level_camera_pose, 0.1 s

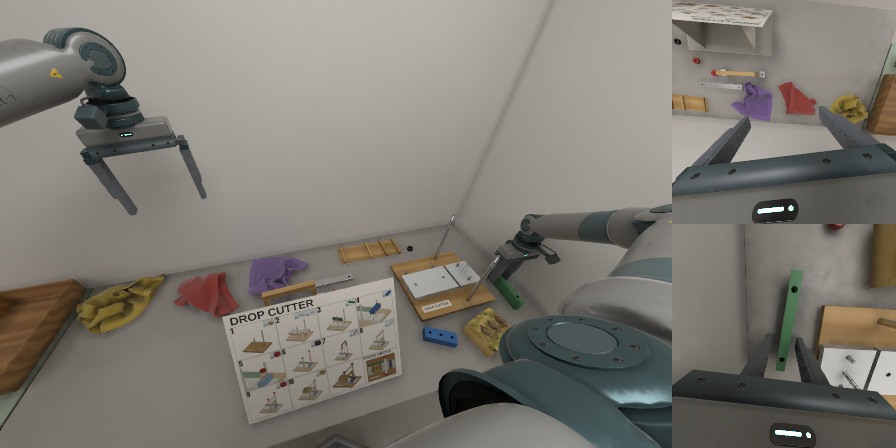R 627 711 526, 0 100 0, -99 0 -17, 43. L -380 286 424, 0 100 0, -89 0 -46, 128. Base. Camera 1570, 0 65 76, 100 0 0
R657678382500600500401500483043 L405571356500600500411500454128 B500500500

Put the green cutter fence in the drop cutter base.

R657679381500600500401500483043
